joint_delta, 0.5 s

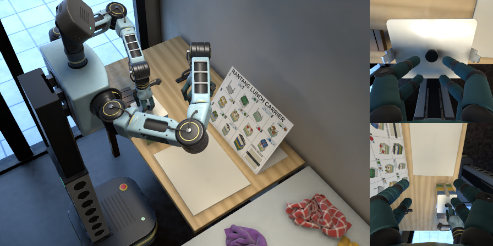R joints 99 61 -78 115 -77 106 56, 410 -234 1220, 0 0 -100, -100 -1 0, 72, tips 19 -44 131, 19 44 131, -19 44 131, -19 -44 131. L joints 84 21 -105 123 -104 79 13, 293 15 996, 0 1 -100, -1 -100 -1, 35, tips 19 26 131, 19 -26 131, -19 -22 131, -19 22 131. Torso joints 830. Base. Camera -182 -1055 2312, 34 53 -78, 84 -54 0

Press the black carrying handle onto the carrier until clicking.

R500499500500500500501501t500500500i500500500m500500500r500500500 L513535509513515505491497t500499499i500501500m500499501r500501501 B500500500
